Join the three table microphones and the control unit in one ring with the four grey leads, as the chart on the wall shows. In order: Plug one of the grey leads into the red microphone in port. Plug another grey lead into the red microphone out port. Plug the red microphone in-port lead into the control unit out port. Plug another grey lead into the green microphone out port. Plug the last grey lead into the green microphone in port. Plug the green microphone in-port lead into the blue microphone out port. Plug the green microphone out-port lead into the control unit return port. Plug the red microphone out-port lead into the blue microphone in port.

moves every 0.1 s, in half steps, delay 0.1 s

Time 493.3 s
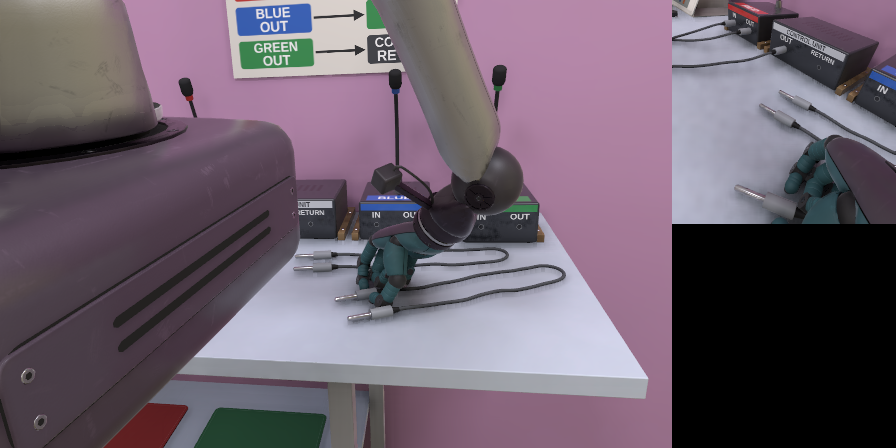C518 R507579419459590487471500596012t518528606i518566607m507544574r490541566l478539559e505454392

Ri500495500
Ri500495500
Rt499502500i500495500
Rt499503500
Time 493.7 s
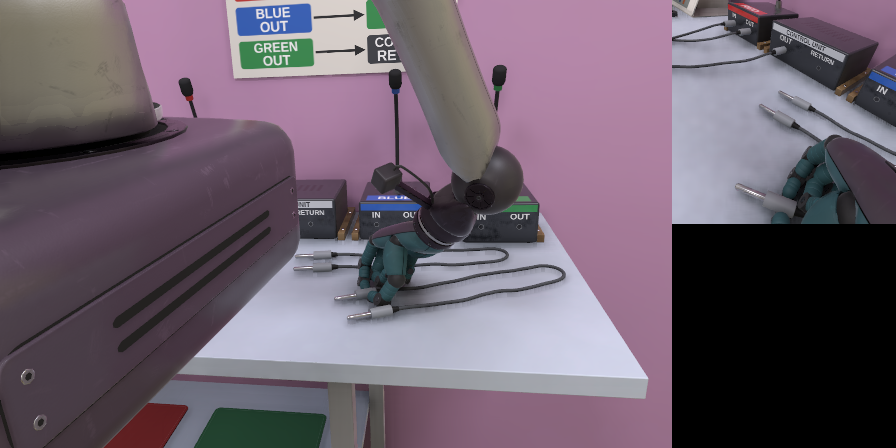C518 R507579419459590487471500596004t518532607i518560608m507544574r490541566l478539559e505454392

Rt500505497i501494497m499500499r500500499
Rt501511493i503489492m500500497r500500497l501500498
Rt502516490i504484489
Rt501514492i502486491m500500497r500500497l501501497
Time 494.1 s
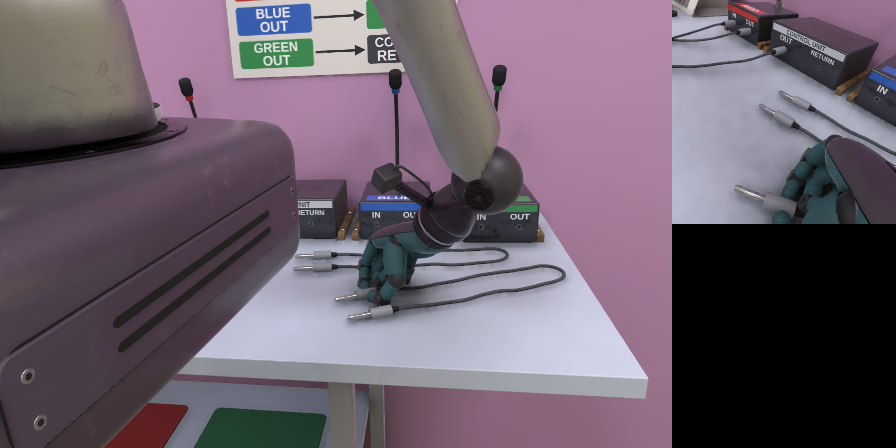C518 R507579419459590487471500596002t518534606i519558607m506544573r490541565l479539559e505454392

Rt501510495i500489495m500500497r500500497
Rt501506498i501493498m500500497l501500498
Rm500500497r500500497l500500498
Rt501507497m500500497l500500498
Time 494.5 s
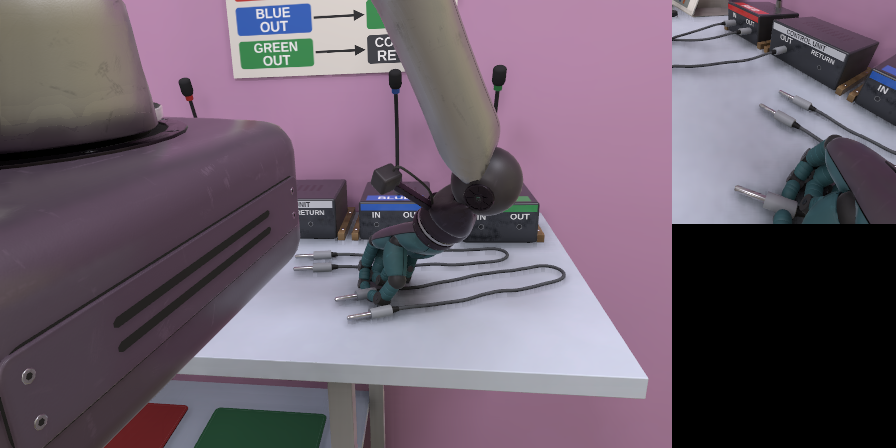C518 R507579419459590487471500596001t518534605i518557607m507544569r490541561l479540556e505454392

Rt501509496i502491495m500500497r500500497l500500498
R500498497t501512494i502488493m500500497l500501498
R500486497501502502500t501507497i501492496m500500497r500501498l500501498
R503472497503504500500m500501498l500501498
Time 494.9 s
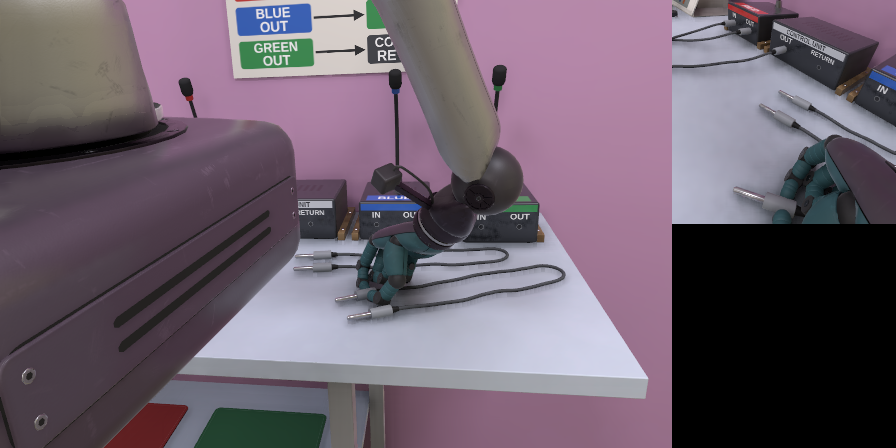C518 R507579419459590487471500596001t518534606i520557607m507544565r491540558l479540553e505454392

R512454496510510500500r499501499
R521440494516518497500m500501499r499501499l500501499
R530430489526530497500
R537426488532540495500
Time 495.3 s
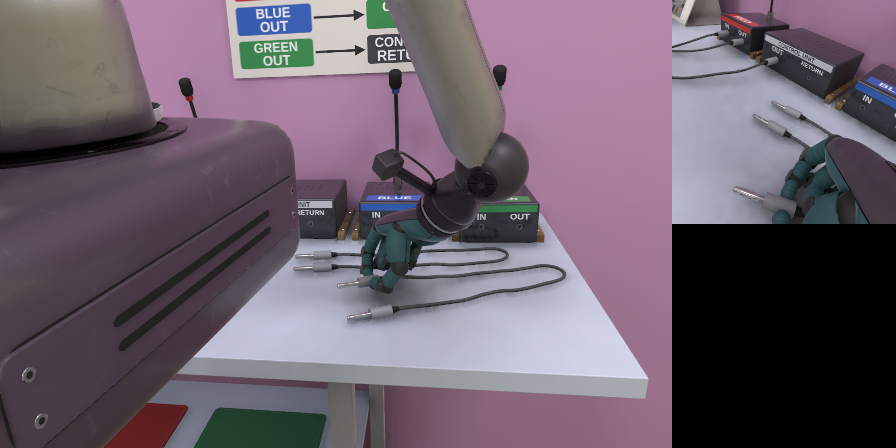C518 R509573419458591494476496597002t518534606i519557608m507545563r490542557l478541551e506449389

R544428487535548492500r500501499
R550432488536554491500
R550440488537558488500
R551446489534560485500t501509495i501491495
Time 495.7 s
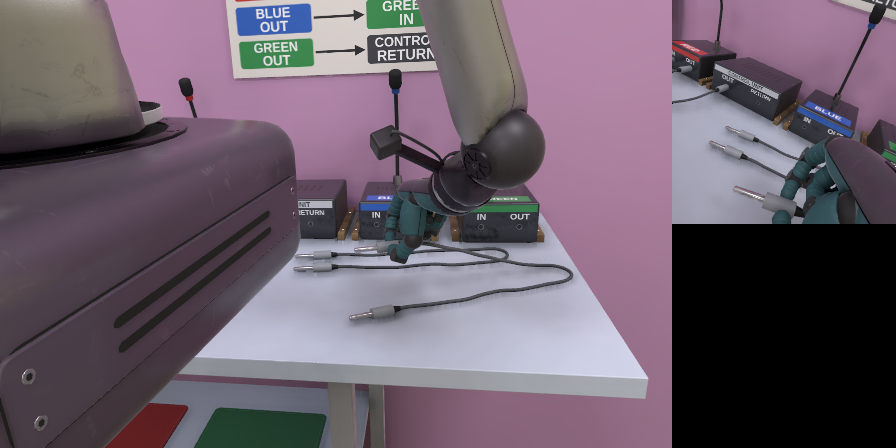C518 R516561419464591522501477597002t518534606i519557608m507545563r490542556l478542551e511438380

R551452492531562485500t502511494i502489494
R550458495526564484500t502513493i502488493
R550464498523564484500t502515492i502486491
R551470499520566484500t502516491i500484490
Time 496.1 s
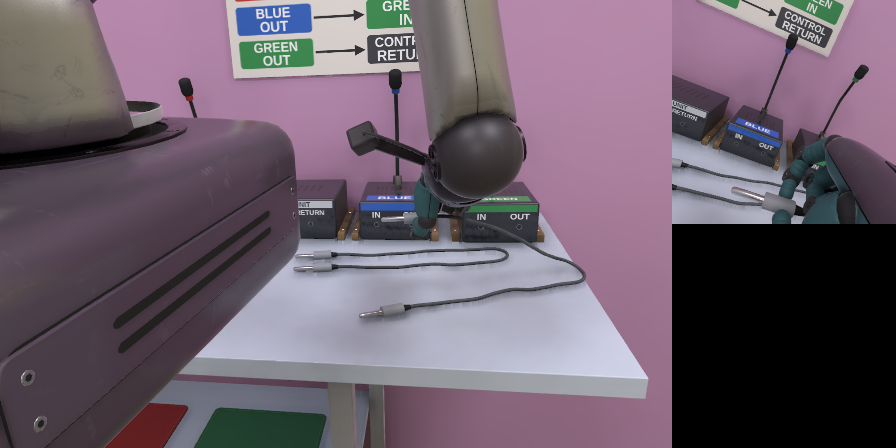C518 R526552419485586549532457584002t518534606i522557608m507545563r490543556l478542551e514434374

R552476504517566486500t503517490i500484489
R552482507514566489500i502484490
R554490513509566492500i503485490
R554496515505566496500
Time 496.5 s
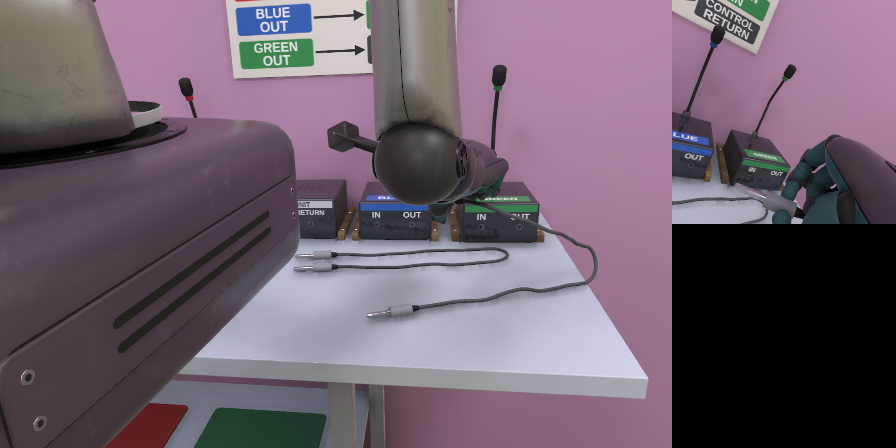C518 R536547420514580558557446561001t519534606i519556607m507545563r490543556l478542551e513434375

R557504523504566502500
R557512528502564509500
R561524533501562517500
R560534539502558527500
